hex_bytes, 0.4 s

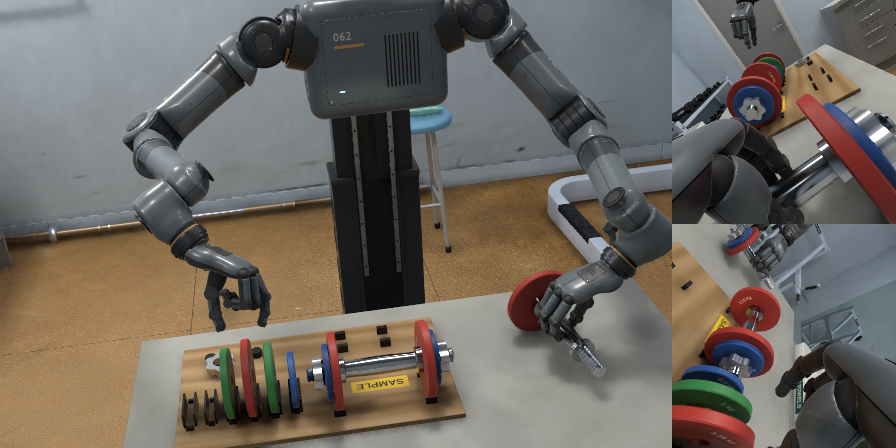R -223 743 1130, 4 91 -41, 98 -12 -16, 33, tips 17 12 124, 27 80 125, 6 44 75, -13 40 67. L 321 876 1243, -23 97 4, 93 20 31, 24, tips 16 -27 123, 25 -68 124, 6 -69 124, -14 -68 121. Base. Camera 1775, -4 46 89, 100 9 0

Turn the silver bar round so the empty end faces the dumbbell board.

800800800800800800A7F80080080080080080080080080080080080082D6D283B77E8CBC05E74800800800800800800800800800800800800800800800
